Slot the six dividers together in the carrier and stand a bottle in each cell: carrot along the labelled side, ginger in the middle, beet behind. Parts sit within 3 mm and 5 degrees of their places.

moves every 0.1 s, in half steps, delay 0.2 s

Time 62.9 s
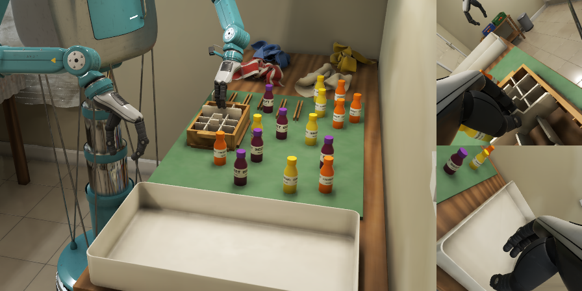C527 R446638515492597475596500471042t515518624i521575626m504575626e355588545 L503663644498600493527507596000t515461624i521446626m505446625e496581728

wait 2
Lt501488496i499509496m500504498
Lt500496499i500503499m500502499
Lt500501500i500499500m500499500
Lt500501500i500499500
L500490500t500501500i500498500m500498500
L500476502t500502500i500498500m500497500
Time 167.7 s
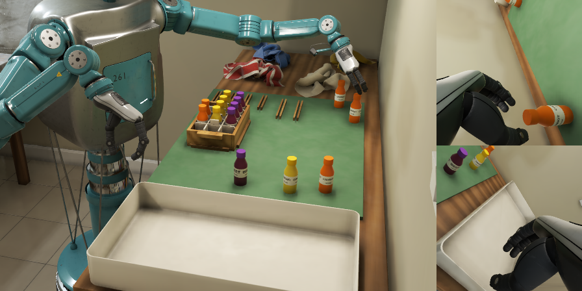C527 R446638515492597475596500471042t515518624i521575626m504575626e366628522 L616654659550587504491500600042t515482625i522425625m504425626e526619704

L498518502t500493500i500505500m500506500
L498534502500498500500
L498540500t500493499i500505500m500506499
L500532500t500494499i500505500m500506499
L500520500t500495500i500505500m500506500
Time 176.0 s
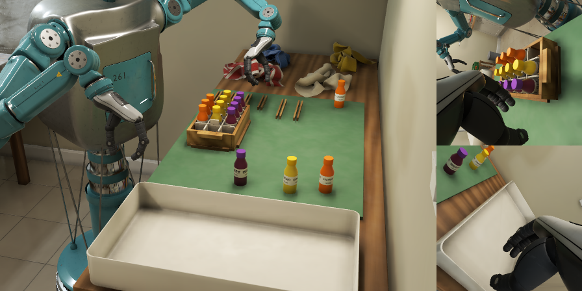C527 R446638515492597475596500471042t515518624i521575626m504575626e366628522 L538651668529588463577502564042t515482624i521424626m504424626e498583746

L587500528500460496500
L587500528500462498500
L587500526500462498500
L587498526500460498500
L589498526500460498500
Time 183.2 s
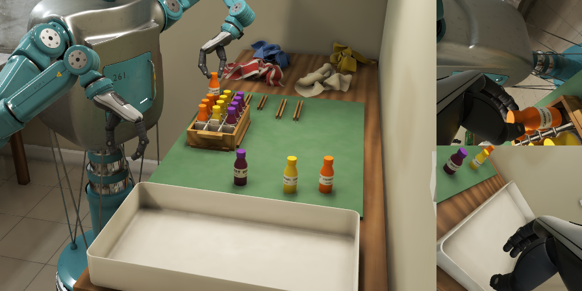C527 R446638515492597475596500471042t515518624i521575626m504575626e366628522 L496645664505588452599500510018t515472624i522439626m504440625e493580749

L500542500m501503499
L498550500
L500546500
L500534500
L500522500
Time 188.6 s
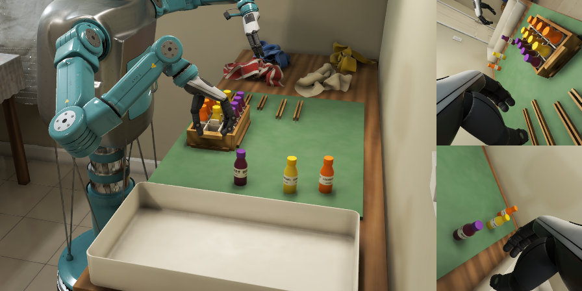C527 R496638543502597474599500510042t515518624i521575626m504575626e419628519 L536638703536593492504507600042t515482625i521424625m504425625e467605774

hold
hold
hold
E497499
E479491
E449477
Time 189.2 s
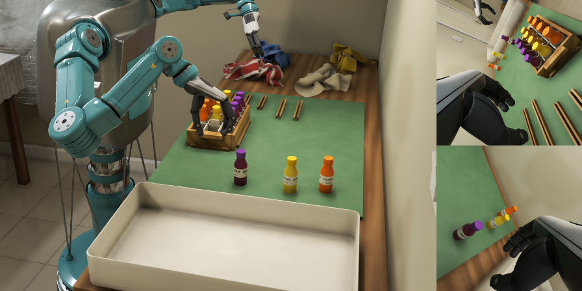C527 R496638543503597474599500510042t515518624i521575626m504575626e419628518 L536638703536593492505506600042t515482625i521424625m504425625e468605773

E417463
E397454
E395453
E413461
E445475
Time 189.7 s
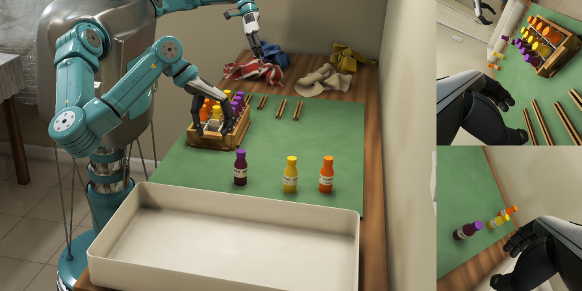C527 R496638543503597474599500510042t515518624i521575626m504575626e419628518 L536638703536593492505506600042t515482625i521424625m504425625e468605773

hold
hold
hold
hold
hold
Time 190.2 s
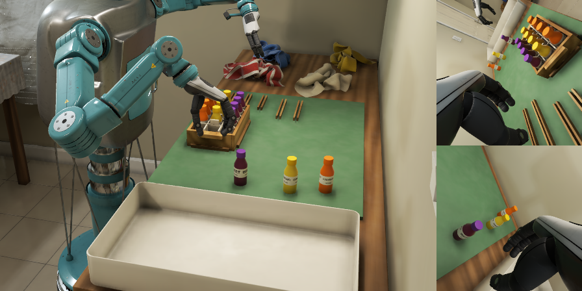C527 R496638543503597474599500510042t515518624i521575626m504575626e419628518 L536638703536593492505506600042t515482625i521424625m504425625e468605773

hold
R505504505502498499500
R513508511502496501500
R523514519507490502500
R531518523511484503500
R539524529516480504500
R546526534520476505500
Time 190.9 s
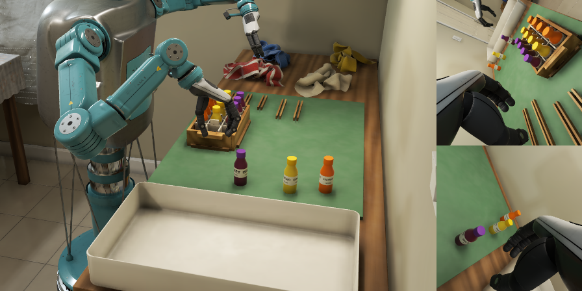C527 R499640546503597478599501515042t515518624i521575626m504575626e421630520 L536638703536593492505506600042t515482625i521424625m504425625e468605773

R549530537520474505500
R547532537519474503500
R542532533517478504500
R533530524513482503500
R521526515506488500500
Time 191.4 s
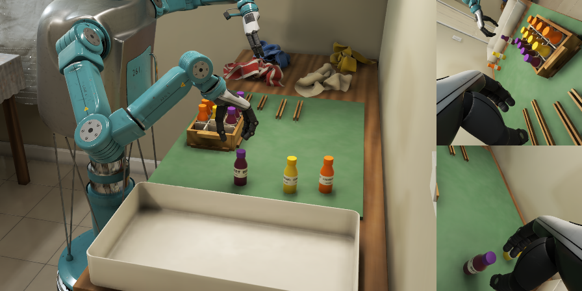C527 R511648555501600495593501537042t515518624i521575626m504576626e430635525 L536638703536593492505506600042t515482625i521424625m504425625e468605773

R508522508
R501514502502500499500
R500504500
R500500500500500500500
R500500500
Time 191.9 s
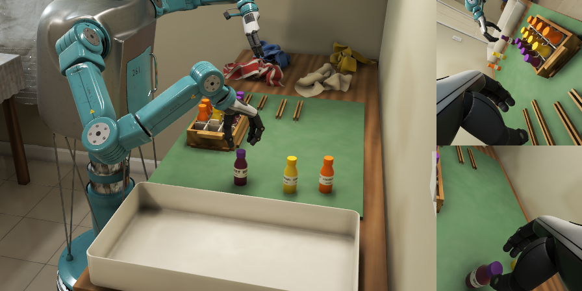C527 R515654558500600500590500543042t515518624i521575626m504576626e433639528 L536638703536593492505506600042t515482625i521424625m504425625e468605773

hold
R500508500t500506500i500494500m500494500
R499524498
R499534498i500494500m500494500
R499534498t500505500i500494500m500494500
R500526500i500494500m500494500
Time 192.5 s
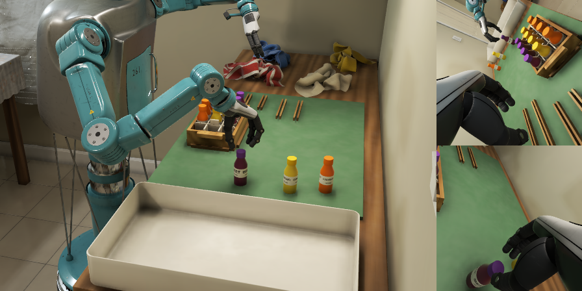C527 R515657558500600500590500543032t515523624i521570626m504570626e432640529 L536638703536593492505506600042t515482625i521424625m504425625e468605773

Rt500504500i500493500m500494500
Rt500505500i500493500m500494500
R500500500t500505500i500493500m500494500
Rt500500499i500499499m500497499
Rt500506498i500495498
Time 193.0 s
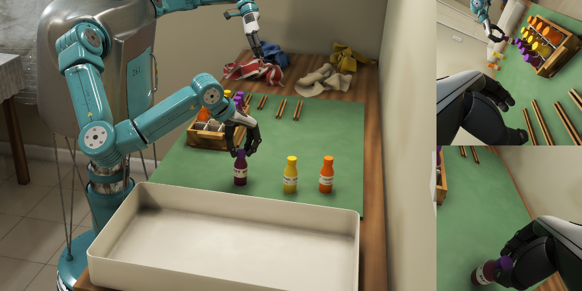C527 R515661558500600500590500543020t515527625i521562626m504563626e431641529 L536638703536593492505506600042t515482625i521424625m504425625e468605773

Rt501512497i499493497m500498498
Rt501516496i499490497m500497498
R501494502
R501486502m500496498
R498474515
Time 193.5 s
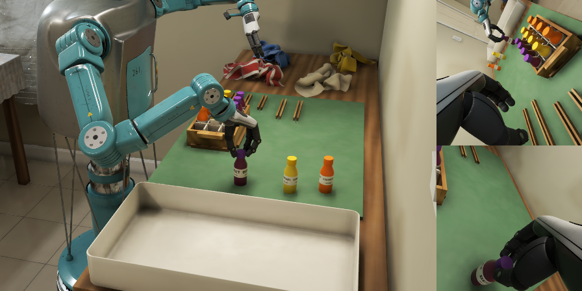C527 R515661558500600500590500543017t515528624i521561626m504561625e431641529 L536638703536593492505506600042t515482625i521424625m504425625e468605773

R496466538
R490464565
R487466586
R486466597
R487466601
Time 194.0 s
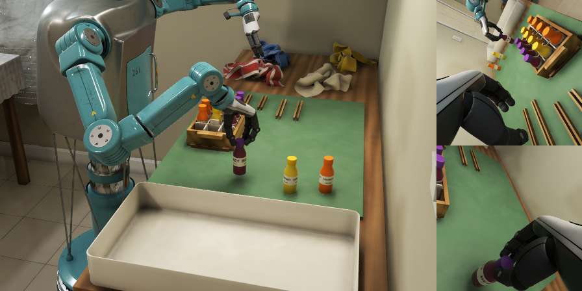C527 R513654568500600500590500543017t515528624i521560626m504561625e437641531 L536638703536593492505506600042t515482625i521424625m504425625e468605773

R487468601
R485468601
R485468601
R485470601e565486551
R486476590e556476539
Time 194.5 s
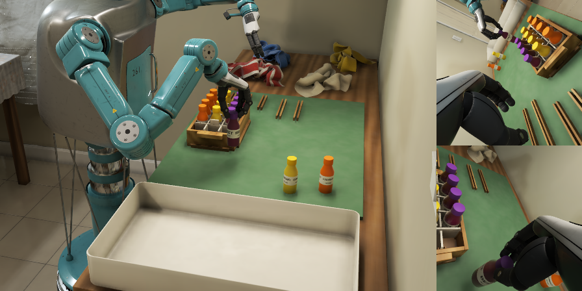C527 R510646592500600500590500543017t515529624i521560626m504561625e449641539 L536638703536593492505506600042t515482625i521424625m504425625e468605773

R488486573e543468524
R492500550e525476510
R496514524e504494501
R500516506
R500510500
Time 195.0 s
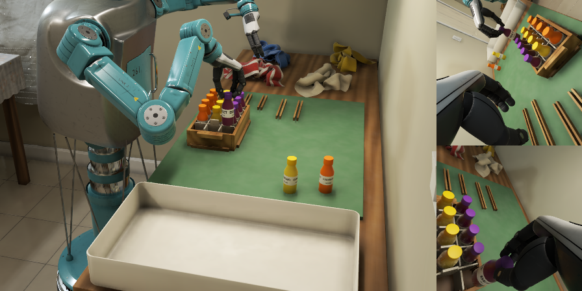C527 R507642614500600499590500543017t515529624i521560626m504561625e462635548 L536638703536593492505506600042t515482625i521424625m504425625e468605773

hold
hold
hold
R501504498503500503500
R503512497505500505500
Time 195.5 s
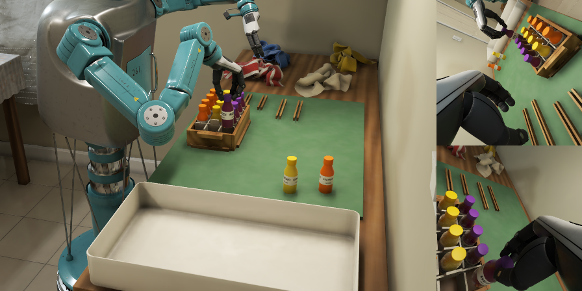C527 R507644614500600500590500543017t515529624i521560626m504561625e461636548 L536638703536593492505506600042t515482625i521424625m504425625e468605773

R503522497
R499532498
R500542500
R500550500
R500546500
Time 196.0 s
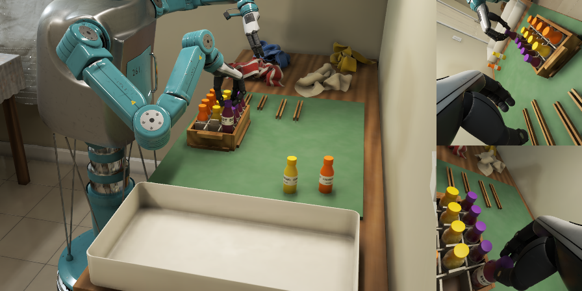C527 R507651614498600502590501543017t515529624i521560626m504561625e457640547 L536638703536593492505506600042t515482625i521424625m504425625e468605773

R500536500
R500522500
R500512500
R500506500
hold
